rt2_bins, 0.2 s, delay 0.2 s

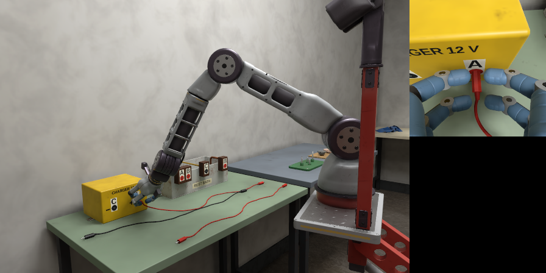R 956 144 60, 70 -20 -69, -28 -96 -1, 14, tips 18 -15 131, 18 15 130, -18 16 130, -18 -16 131. Base. Camera 127 1049 481, 50 -85 -15, -86 -50 -3

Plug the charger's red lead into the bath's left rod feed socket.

0 111 99 135 129 128 109 216 128 128 128 128 128 128 128 128 128 128 128 128 128 128 128
